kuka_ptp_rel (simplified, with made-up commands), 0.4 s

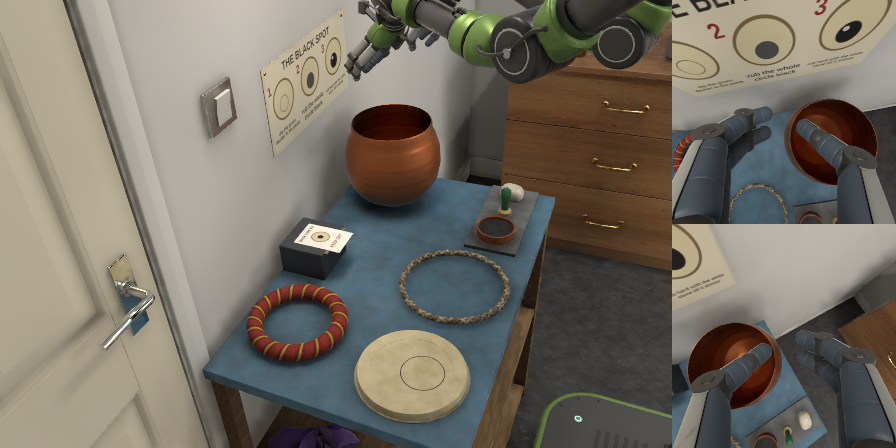R joints 16 15 99 28 -79 87, 663 -366 1134, 47 -35 -81, -43 -89 14, 25, tips 0 -22 145, 12 21 147, -12 21 147. L joints -31 42 55 27 -61 86, 732 -177 1134, 59 -3 -81, -24 -96 -14, 25, tips 0 22 146, 12 -21 146, -12 -21 146. Torso joints 832. Base. Camera 157 1036 1684, 40 -71 -58, -90 -43 -8

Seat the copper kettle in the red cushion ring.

R: PTP_REL {A1 0.03, A2 -0.23, A3 -0.70, A4 0.11, A5 0.79, A6 -0.47}
R: GRIP(25.4)
L: PTP_REL {A1 -0.07, A2 -0.03, A3 -0.91, A4 0.18, A5 0.86, A6 -0.40}
L: GRIP(26.3)
SET_torso({t1 -19.8})
